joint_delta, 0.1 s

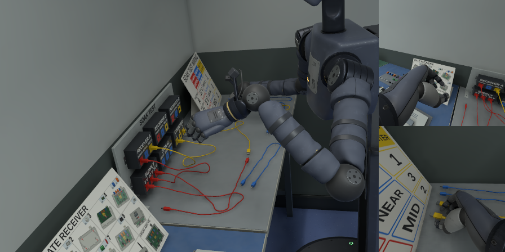R joints -9 37 26 74 -9 -50 119, 390 -750 19, 60 -29 -74, -43 -90 0, 14, tips 15 27 125, 15 67 125, 6 43 74, -10 40 66, -21 39 59. L joints 26 55 -1 128 51 -75 70, 534 275 384, 41 -52 -75, -89 -40 -21, 11, tips 15 -29 124, 15 -65 126, 6 -44 74, -10 -40 66, -21 -39 60. Torso joints 758. Base. Camera 474 1423 953, 6 -90 -43, -99 1 -15

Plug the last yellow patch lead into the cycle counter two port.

R509496495481490514505499t500500500i500500500m500501500r500500500l500500500 L502499498499499500500499t500500500i500500500m500500500r500500500l500500500 B500500500
